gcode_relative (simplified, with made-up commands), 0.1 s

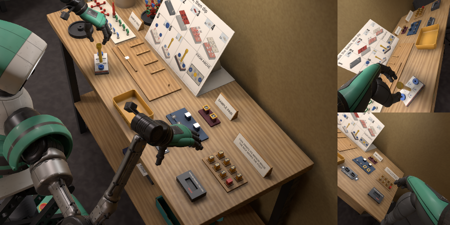R 365 -471 262, 0 0 -100, 100 0 0, 96, tips 15 -12 123, 21 106 124, 4 106 125, -13 107 122, -28 104 102. L 521 228 133, 0 1 -100, -71 71 1, 35, tips 15 -22 124, 24 -72 125, 6 -72 126, -10 -40 66, -21 -39 60. Base. Camera -129 -1064 1292, 41 52 -75, 79 -61 1

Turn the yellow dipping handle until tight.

T2 G91 G1 X-0.6 Y0.4 Z0.1 A-0.2 B0.0 C9.7 S35.0
